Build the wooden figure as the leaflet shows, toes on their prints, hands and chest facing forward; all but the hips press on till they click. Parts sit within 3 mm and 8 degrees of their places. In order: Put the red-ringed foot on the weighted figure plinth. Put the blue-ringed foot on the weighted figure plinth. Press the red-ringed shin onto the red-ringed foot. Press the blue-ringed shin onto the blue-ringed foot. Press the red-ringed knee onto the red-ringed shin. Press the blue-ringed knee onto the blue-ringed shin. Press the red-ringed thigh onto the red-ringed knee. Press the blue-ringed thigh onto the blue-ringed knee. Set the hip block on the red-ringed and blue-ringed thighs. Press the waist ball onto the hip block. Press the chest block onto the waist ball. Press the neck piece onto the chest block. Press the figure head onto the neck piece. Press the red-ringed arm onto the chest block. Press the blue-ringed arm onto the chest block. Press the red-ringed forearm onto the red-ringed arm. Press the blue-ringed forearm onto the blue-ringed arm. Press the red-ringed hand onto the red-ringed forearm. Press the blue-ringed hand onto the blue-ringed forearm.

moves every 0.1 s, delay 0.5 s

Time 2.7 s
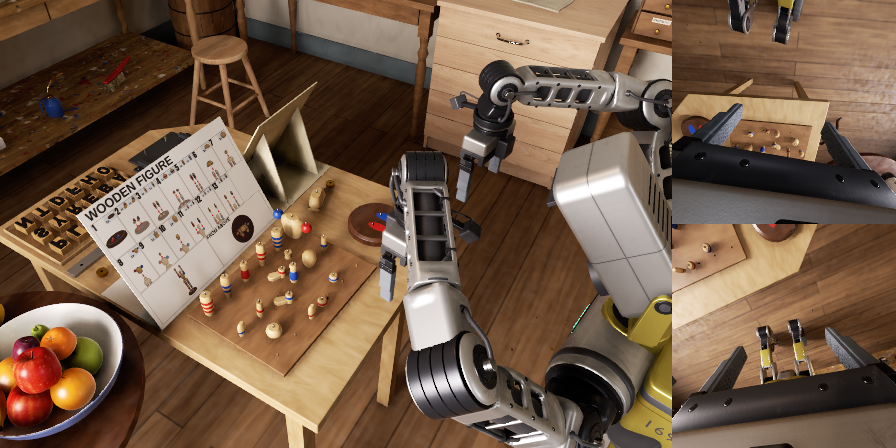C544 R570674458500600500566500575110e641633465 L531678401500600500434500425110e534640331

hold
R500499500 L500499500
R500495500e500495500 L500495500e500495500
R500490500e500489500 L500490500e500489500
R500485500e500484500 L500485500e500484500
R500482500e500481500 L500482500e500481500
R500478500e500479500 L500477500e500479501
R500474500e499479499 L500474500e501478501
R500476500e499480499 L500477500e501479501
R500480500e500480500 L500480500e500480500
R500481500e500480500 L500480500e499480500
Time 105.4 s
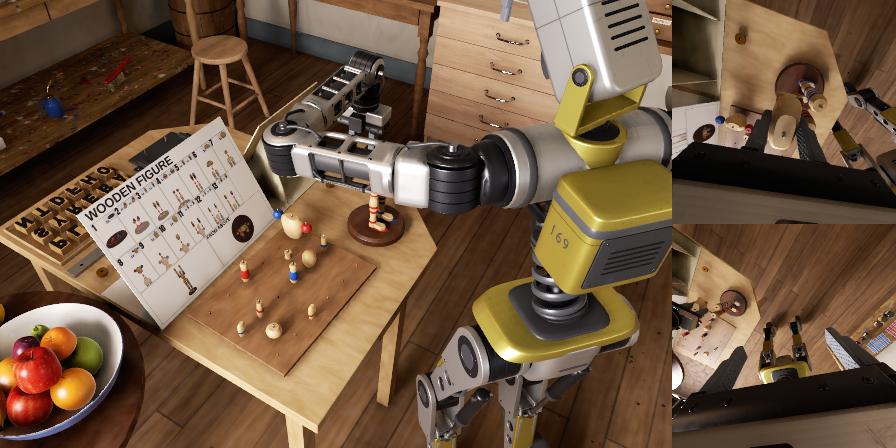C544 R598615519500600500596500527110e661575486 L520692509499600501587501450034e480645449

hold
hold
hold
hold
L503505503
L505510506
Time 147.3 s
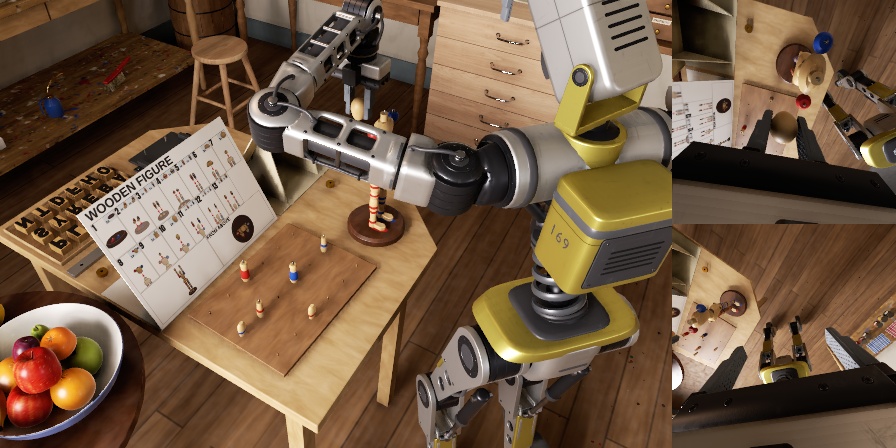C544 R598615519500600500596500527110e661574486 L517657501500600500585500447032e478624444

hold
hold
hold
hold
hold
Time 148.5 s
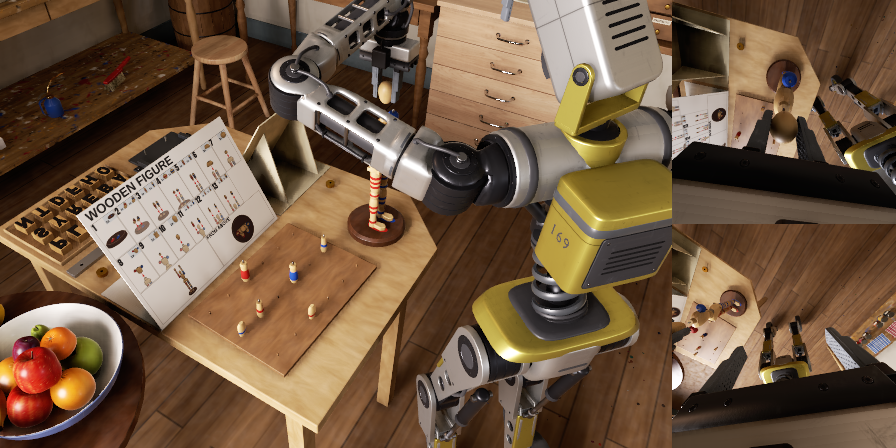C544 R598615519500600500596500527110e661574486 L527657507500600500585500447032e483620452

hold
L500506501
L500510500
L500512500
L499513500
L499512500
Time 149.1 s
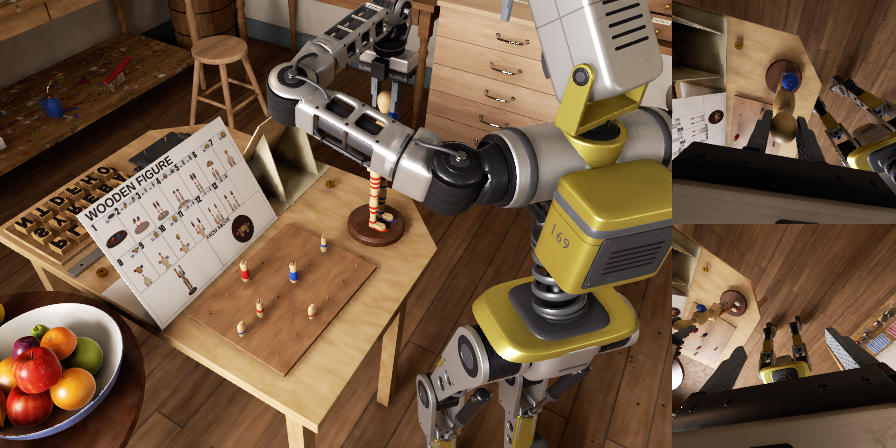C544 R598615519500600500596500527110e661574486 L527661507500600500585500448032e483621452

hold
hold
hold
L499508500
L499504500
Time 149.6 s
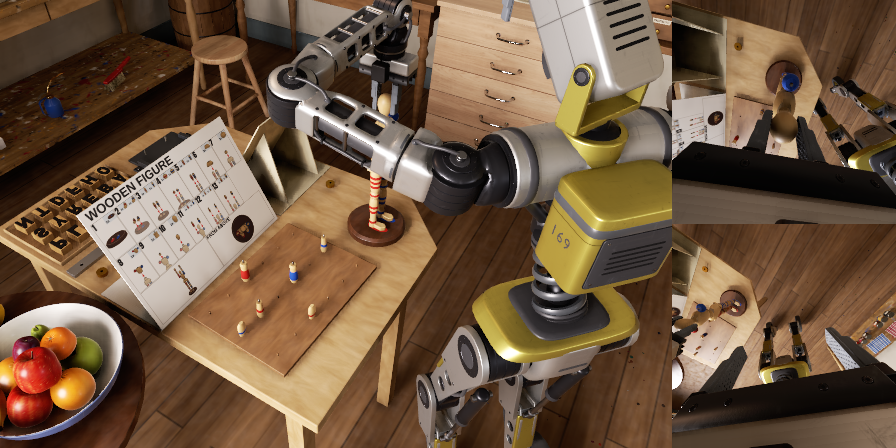C544 R599615518500600500596500527110e661574486 L527662507500600501585501448032e482622452

L499501500
L499498500
L500498500
hold
hold
hold
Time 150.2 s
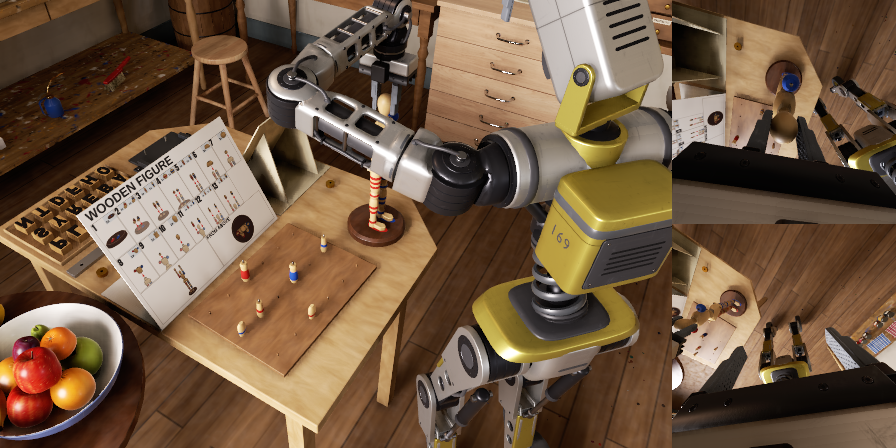C544 R598615519500600500596500527110e661574486 L527662507500600500585500448032e482622452

hold
L500501500
L500502500500500500512
hold
L500501499
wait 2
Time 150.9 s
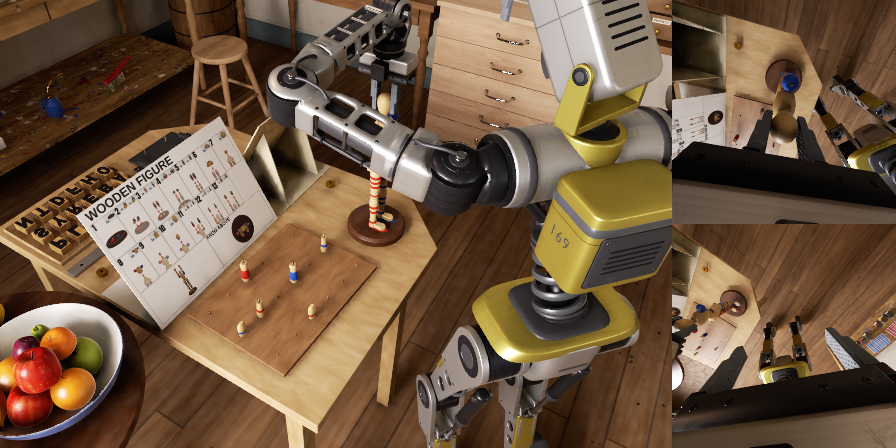C544 R598615519500600500596500527110e661574486 L527662507500600500585500447034e483622452

hold
L500489500
L500478500
L500472500
L498473498e504482497
L493483491e499482488
L488494484500500500486
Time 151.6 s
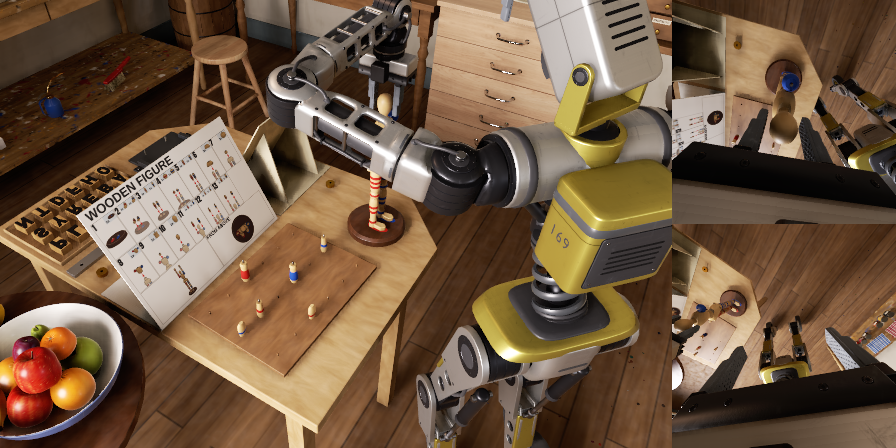C544 R598615519500600500596500527110e661574486 L527662507500600500585500447044e483621452

L479509480
L473521479
L469529480
L468532480
L467534480
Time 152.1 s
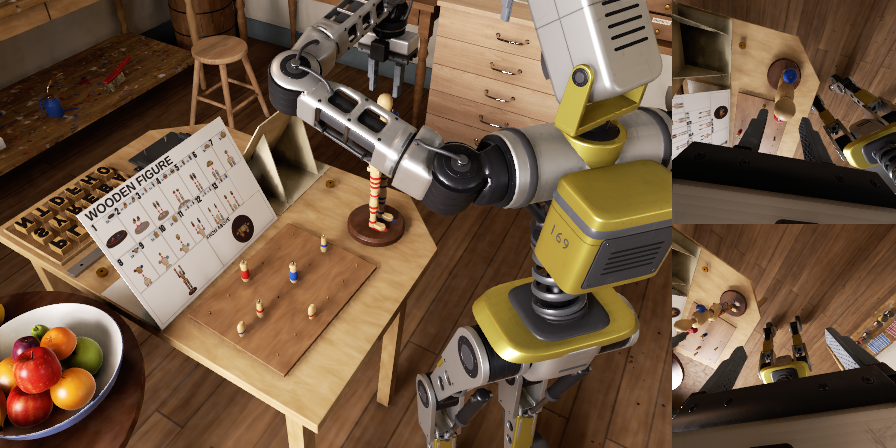C544 R599615519500600500596500527110e661575486 L525650504500600500585500448043e482615448

L466534481
L467535481
L467535481
L467535482
L467535483
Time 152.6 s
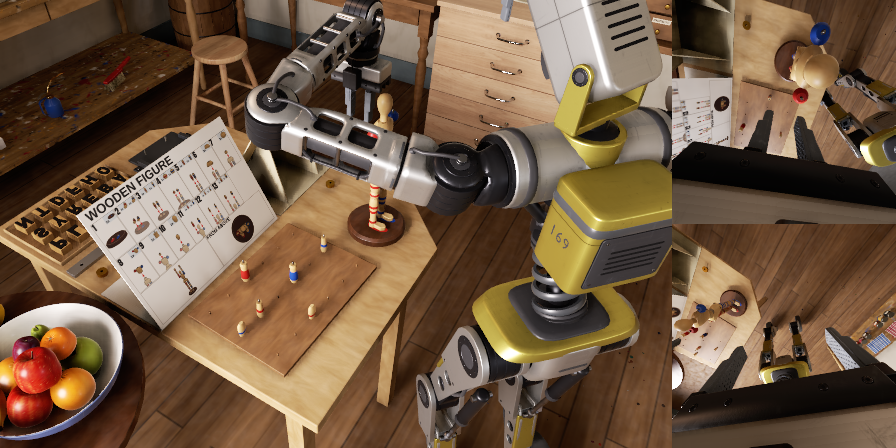C544 R598615519500600500596500527110e661575486 L507665492500600500585500447030e473626430

L467535482
L467535482
L467535482
L467535482
L467536482
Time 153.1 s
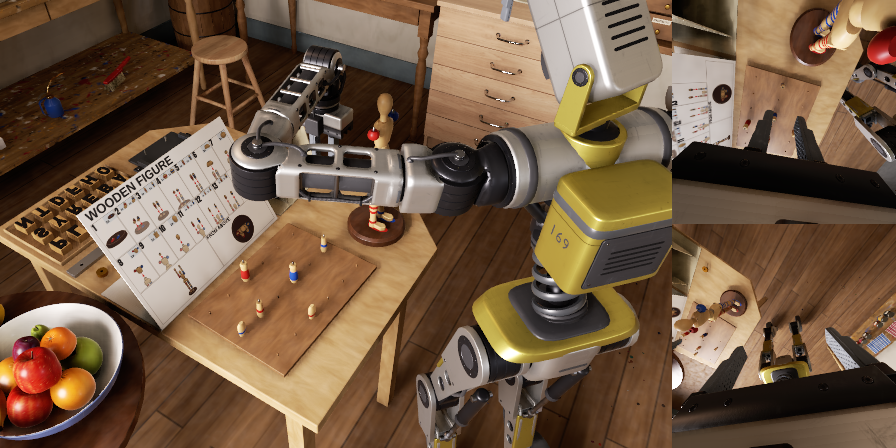C544 R598615519500600500596500527110e661575486 L491683483500600500585500447030e471634412

L467535482
L467535482500500501500
L467535482
L468535482
L469533483
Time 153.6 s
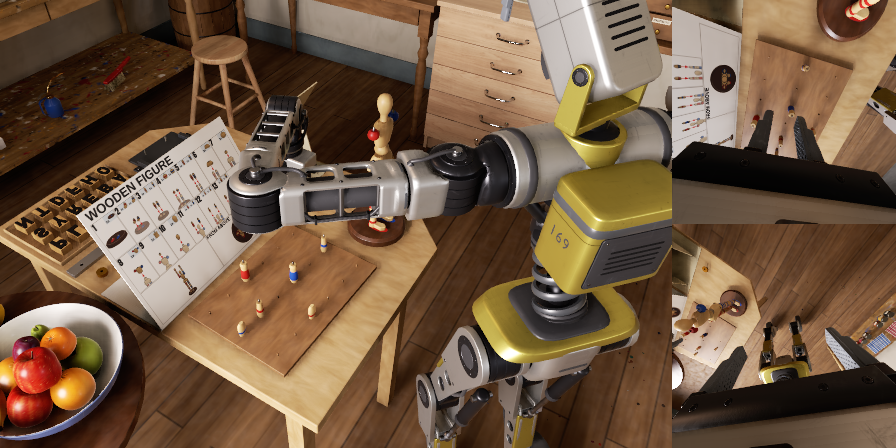C544 R598615519500600500596500527110e661575486 L471705472501600500585499447030e472637401

L475526487
L483518491
L492509495
hold
L500500500
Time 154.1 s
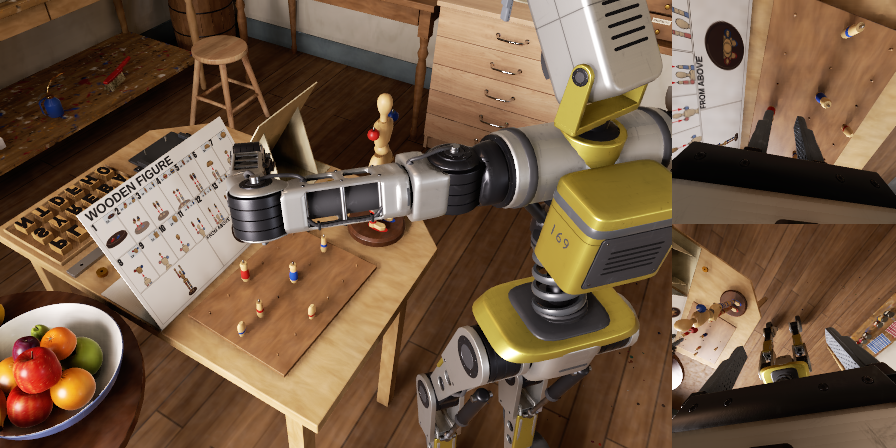C544 R598615519500600500596500527110e661575486 L455722462500600500585500447030e473639399

hold
hold
L501511500
L501523500
L500527500
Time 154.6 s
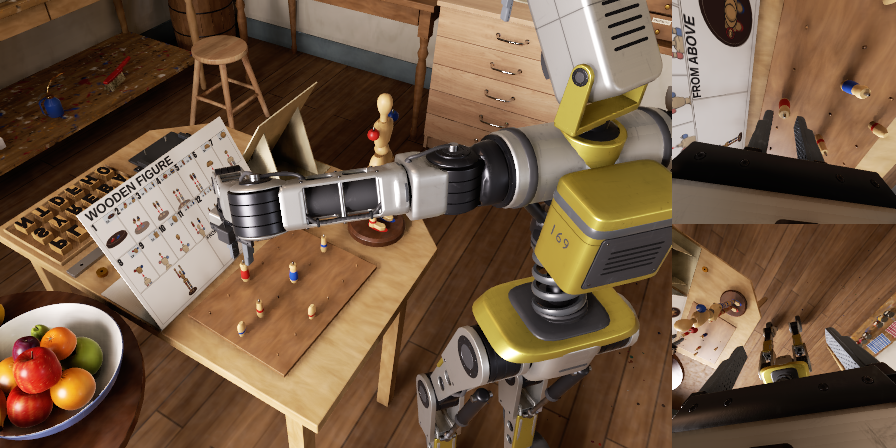C544 R598615519500600500596500527110e661575486 L448729459500600500585500447030e472639401

L500525500
L500521500
L500516500
L500508500
hold
hold
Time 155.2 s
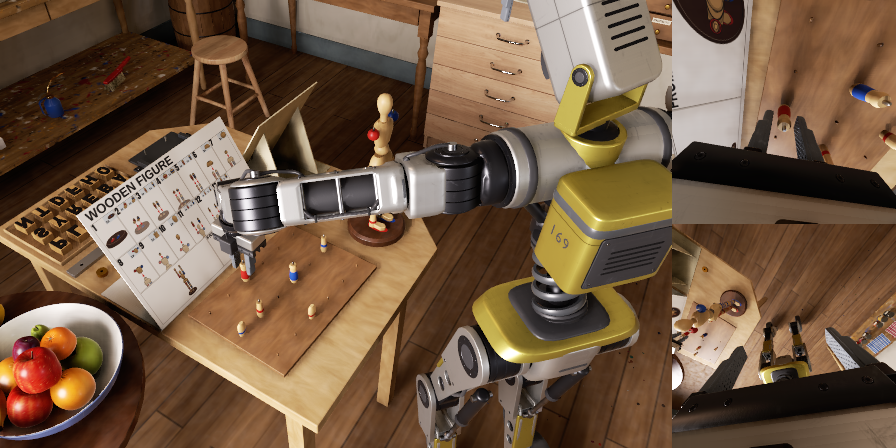C544 R598615519500600500596500527110e661575486 L449740459500600500585500447030e472642406

hold
L500500500
hold
hold
L500500500500500500470
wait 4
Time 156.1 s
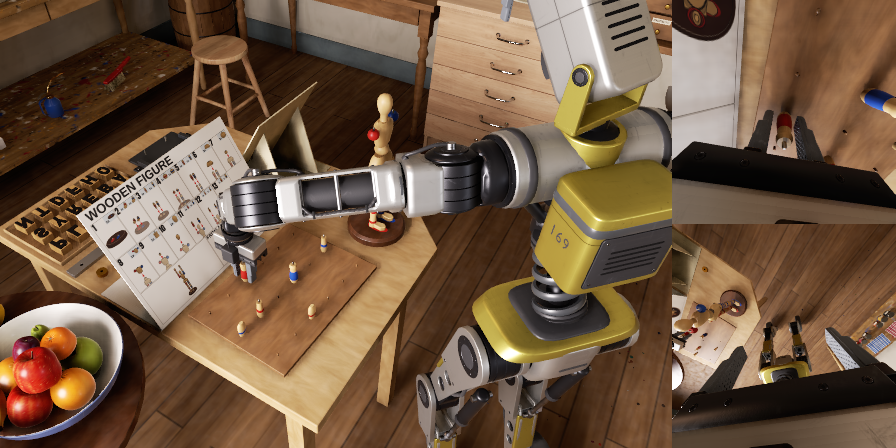C544 R598615519500600500596500527110e661575486 L449744459500600500585500447030e472643408

hold
L500488500
L502475501
L510464505
L520458510
L527457513
L531459515
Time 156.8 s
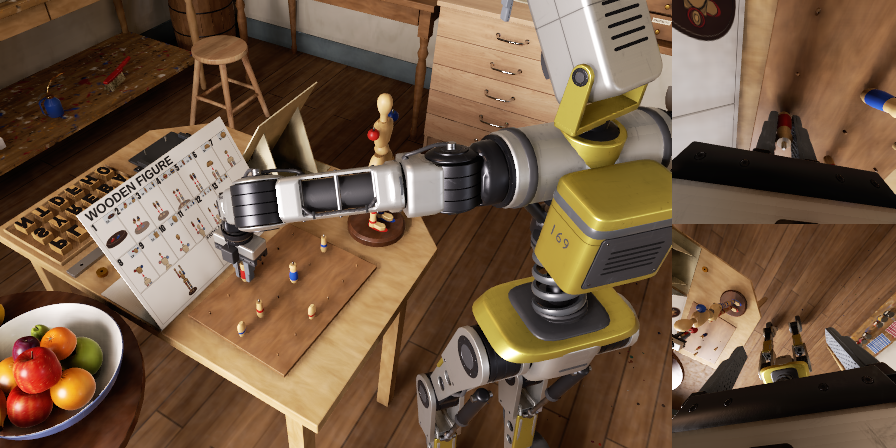C544 R598615519500600500596500527110e661575486 L449742459500600500585500447018e472643407

L534460517
L535460517
L534460517
L535461517
L535461518
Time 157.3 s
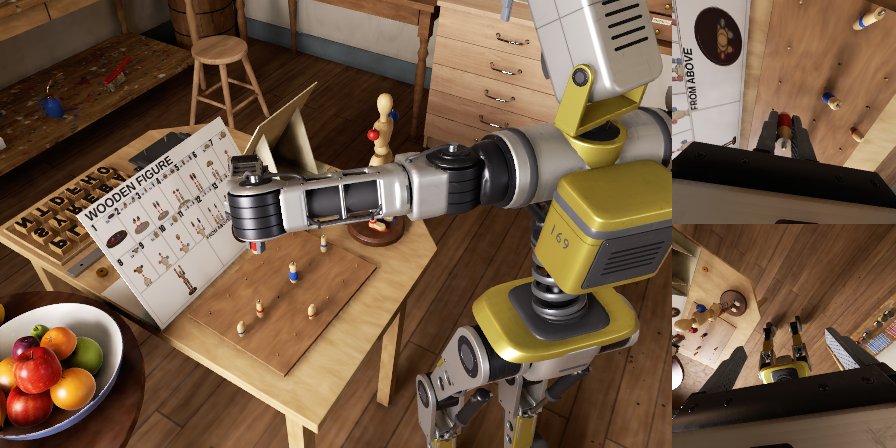C544 R598615519500600500596500527110e661575486 L460720465499600500585501447018e473638399

L535462518
L536463518
Re500500500 L537463519e498491529
L537463520
L536464520
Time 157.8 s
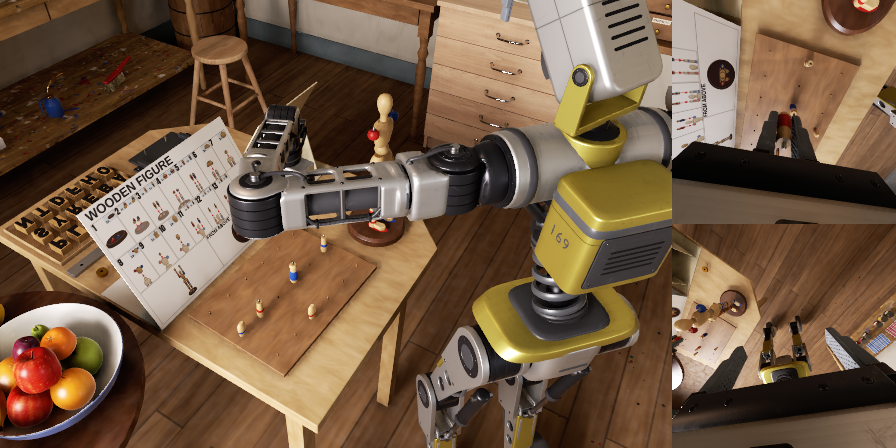C544 R598615519500600500596500527110e661575486 L479698474499600500585501447018e472637403

L537466520
L538466522
L538468522
L537470522
L530476518
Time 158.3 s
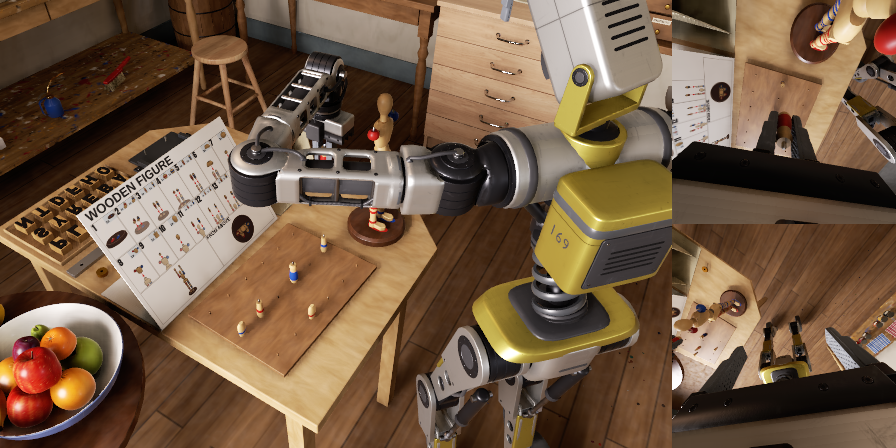C544 R598615519500600500596500527110e661575486 L499677485499600500585501447018e471633419

L522483513
L511492506
L503498502
hold
hold
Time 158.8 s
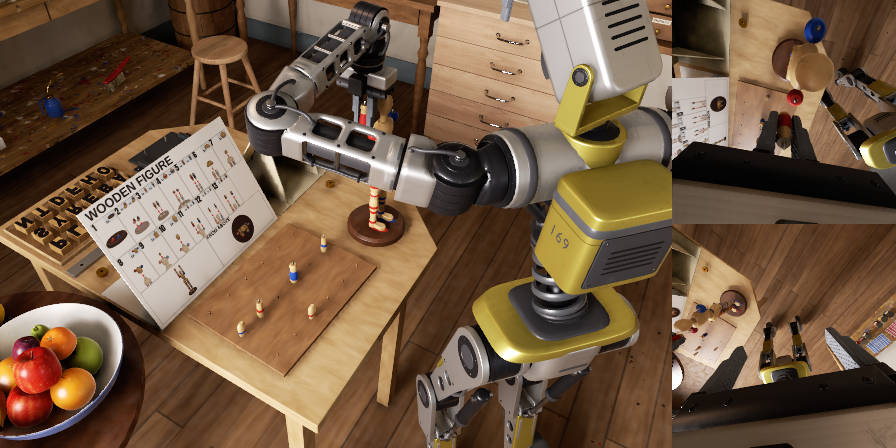C544 R598615519500600500596500527110e661575486 L518661496499600500585500447018e477625441

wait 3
L499508499
L499516499e497503495
L499517500
L500513500
L500508500
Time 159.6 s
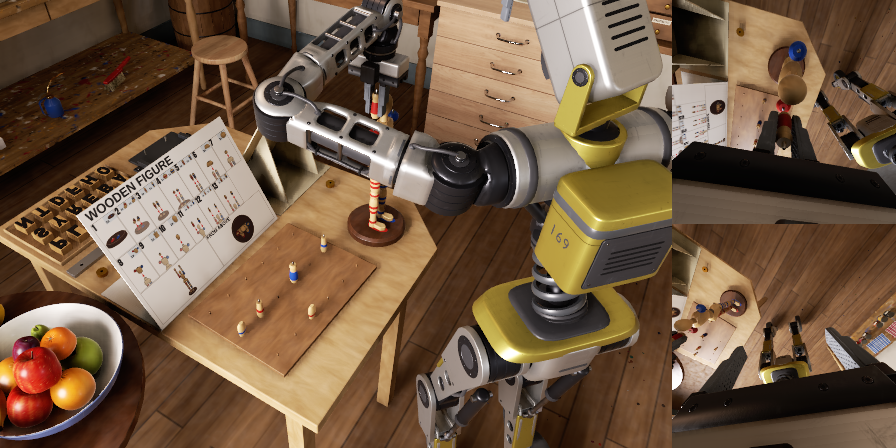C544 R598615519500600500596500527110e661575486 L521658498500600500585500447018e478623444

hold
hold
hold
L500504500
L500508500
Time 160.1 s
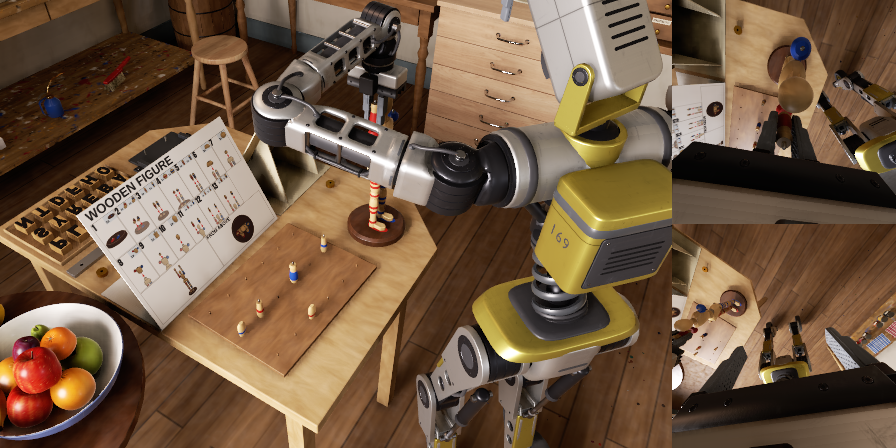C544 R598615519500600500596500527110e661574486 L521665498500600500585500447018e477625443

L500509500
L500512500
L499512500
hold
hold
L500508501
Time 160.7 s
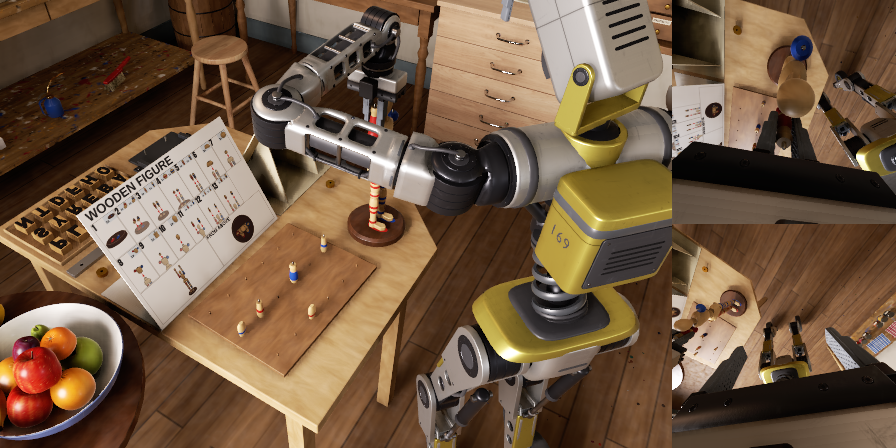C544 R599615519500600500596500527110e661574486 L521667498500600501585501447018e477626442

L500504501
L500501501
L499498500
hold
L500498500
